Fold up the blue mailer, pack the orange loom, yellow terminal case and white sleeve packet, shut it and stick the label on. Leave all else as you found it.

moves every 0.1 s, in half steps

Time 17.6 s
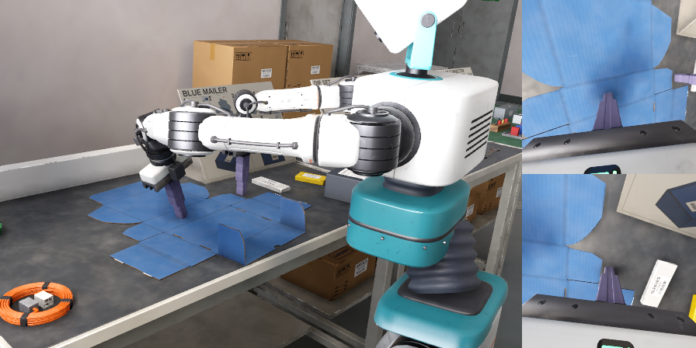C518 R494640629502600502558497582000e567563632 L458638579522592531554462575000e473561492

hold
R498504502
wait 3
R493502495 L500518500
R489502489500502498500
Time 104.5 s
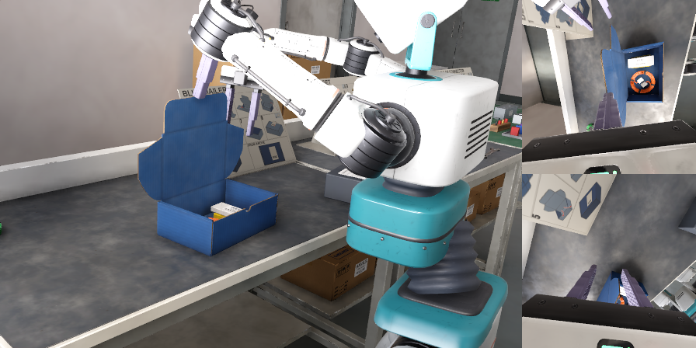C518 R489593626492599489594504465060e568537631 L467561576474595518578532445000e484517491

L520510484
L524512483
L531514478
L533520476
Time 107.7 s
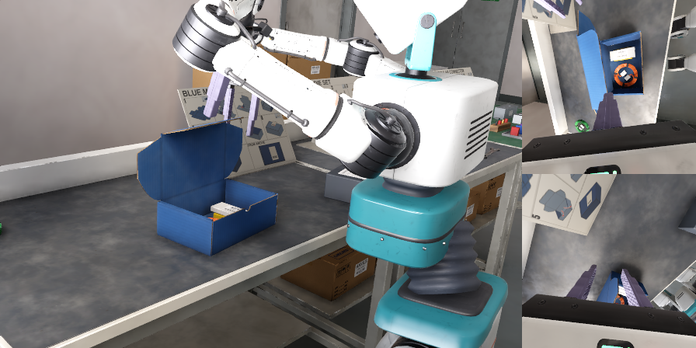C518 R489594626492599489594504465060e568537631 L475567555475595518578531445000e480519470

L455506486499504496540
L413510473497510490540
L397514467496512487540
L399512467495510489540
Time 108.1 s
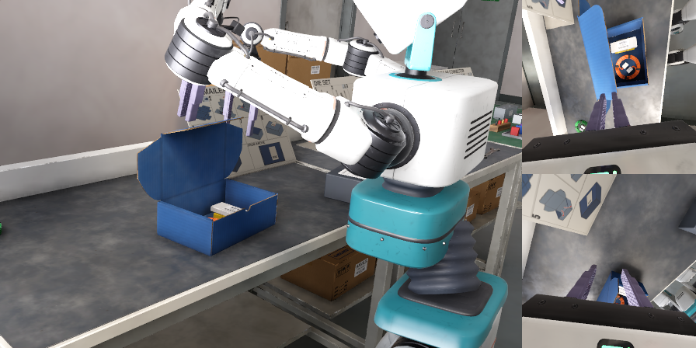C518 R488594626492599489594504465060e568537631 L460569550482597517576525440025e477524466

L401512469497510492535e491518495
L401512469497510492500e493514505
L401514467497510490500e494516519
L405522468495512489500e494518532
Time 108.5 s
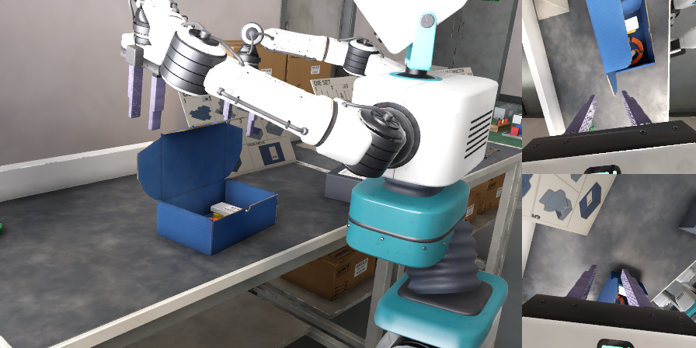C518 R489594626492599489594504465060e568537631 L438571543492598516573517434060e476528468

L423546470494516487500
L445572473494518483500
L473592491496514485500
L499596508495510491500
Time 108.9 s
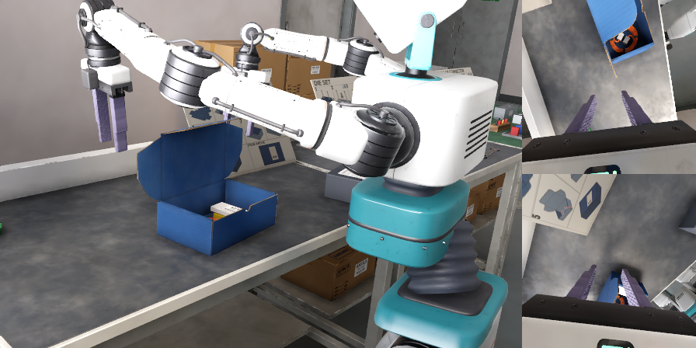C518 R488594626492599489594504465060e568537631 L426586537507599513566505425060e473536476

L507560511
L503518504500502500500
hold
L500500500
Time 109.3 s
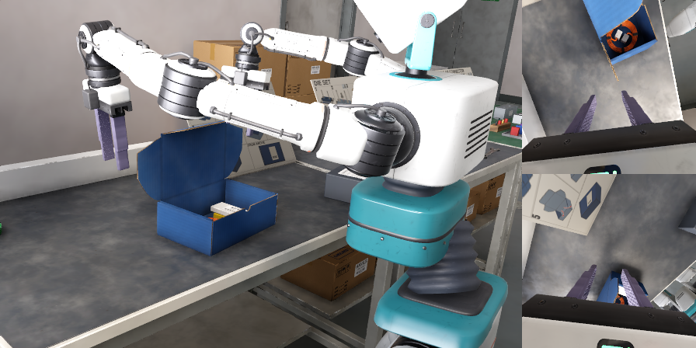C518 R489593626492599489594504465060e568537631 L427593538508599511564503423060e472540477

R498500498 L501500504
R490500485500502500500 L508500519
R483500472 L512500532500502500500
R483500474500502500500 L512502530e506492519
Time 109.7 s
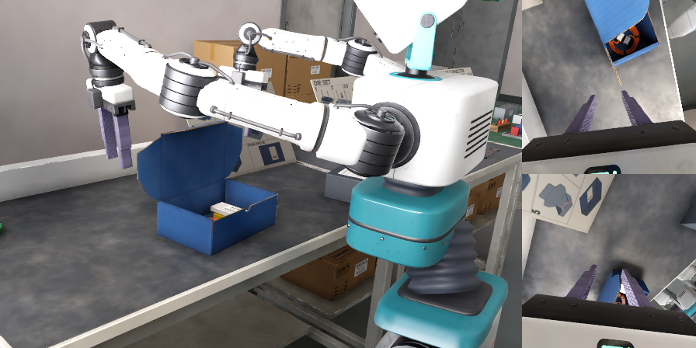C518 R487593623492599489593504464060e567537629 L428593542508599511563503423060e473540480

R486500480 L514502520
R496500483 L515498510
R506500485 L518498500
R510500483 L521498495
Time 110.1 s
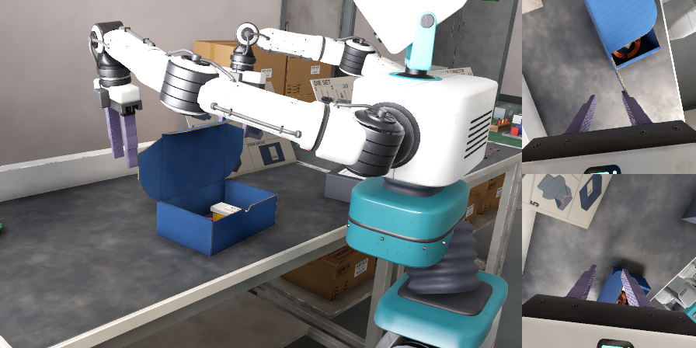C518 R486593620492599489593503464060e566537629 L431594544508599511563503422060e473539479

R513500479 L523498495
R520502470 L531500492
R525504463 L542502489
R524504457 L547502492
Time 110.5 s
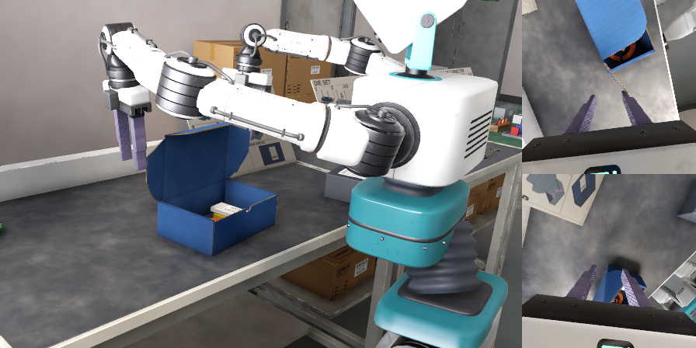C518 R491594615492599490593504464060e570536632 L437594541507599510563504422061e472539471

R518504456 L549502496
R508504455 L548502506
R500504454 L544502516
R490502454 L539502525
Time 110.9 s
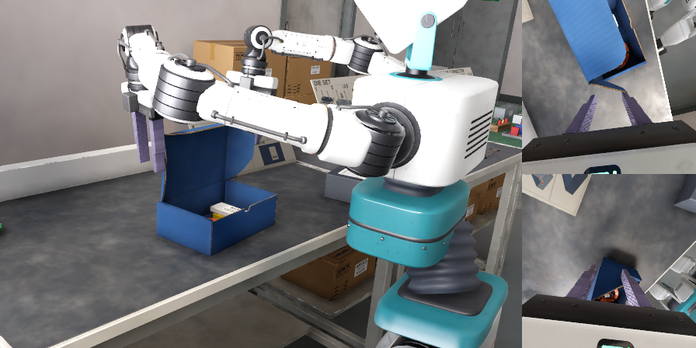C518 R493594606492599489593504464060e571535632 L447594541508599511563504422061e472539467

R481502455 L536502533e502490512
R475502459 L534502536e501490520
R476502463500500502500 L528500532502500500500
R496500469503500506500 L529500512505500505500
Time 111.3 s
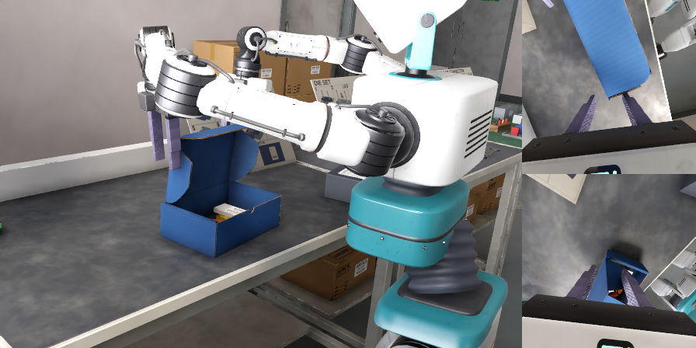C518 R489595597492599489593504464060e565535628 L454595548508599511563504422060e473538470

R515502474507502511500 L529502494509498511500
R523508479508502515500 L526508485510498513500
R522518483510502517500 L524518485512498514500
R520526484510502515500 L520526484513498512500
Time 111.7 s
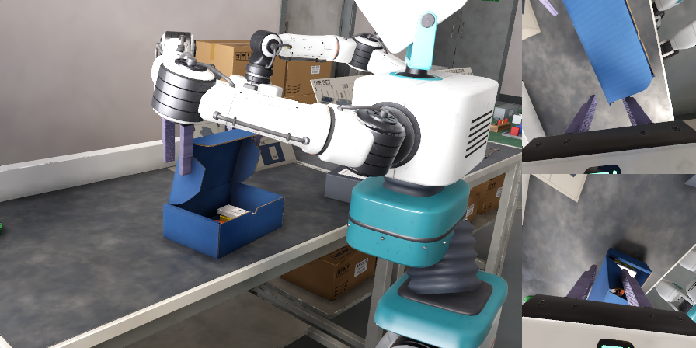C518 R493596592482598496592516464060e571533631 L460596546497598518563516424060e473539460

R520528486508502513500e521492511 L520530484511498511500
R518530488508502513500 L518530486509498511500
R518530488508500513500 L516530488509500511500
R515532490509500511500 L513532490511500511500
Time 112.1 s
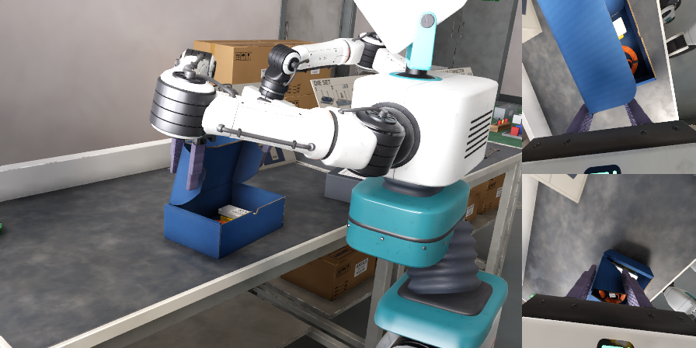C518 R497602589471596504589529465060e575532634 L464603543488596526561528426060e474542451

R513536490509502509500 L511534491511498511500
R511540491507502509500 L511536491507498511500
R511538491505500509500 L509536493505500509500e504510482
R507526495 L506524497
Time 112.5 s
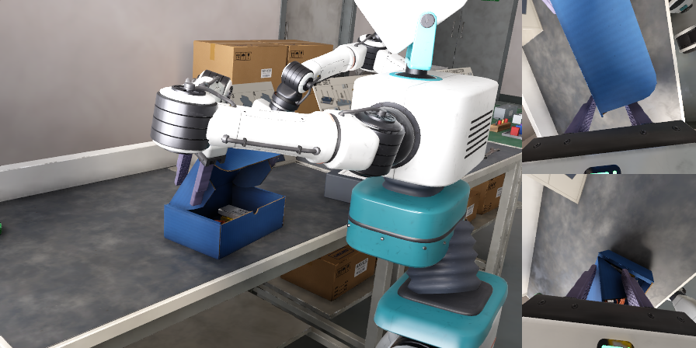C518 R499610588463592510586538466060e575534635 L466610541479592532559538428061e476546445

hold
L500504500
hold
L498498498498498498507
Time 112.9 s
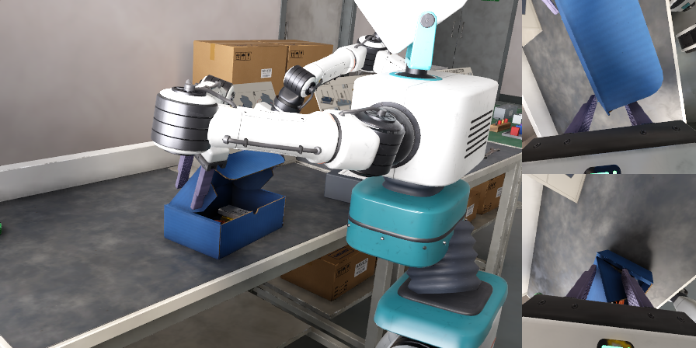C518 R500610587462592510586539466060e575534635 L466611541479592532558538429061e476546444

R503504504 L494474483493494493500
R505504507500500498500 L492448471487488488500
L499434474484484486500
L509436479478482483500
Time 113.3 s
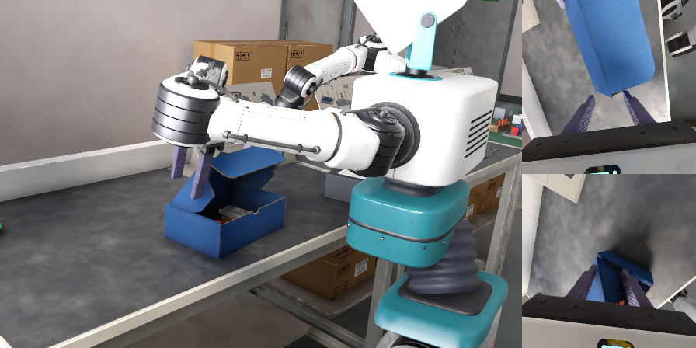C518 R500610588462592510586539466060e576534635 L466602536484596523567528431068e476542445

L512438481476480481500
L514438484476480481500e498458546
L519442490478480481500e502456549
L528450505482484486500
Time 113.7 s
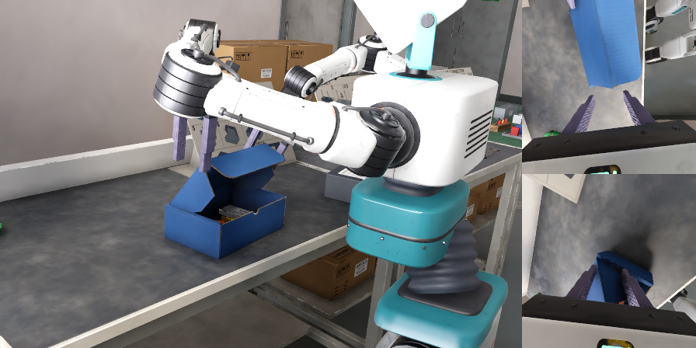C518 R500611588462592510586539466060e576534635 L469588533496600505579506439068e476533455

L542472537489490493500
L554494569
L558514582
L555524575e503494573
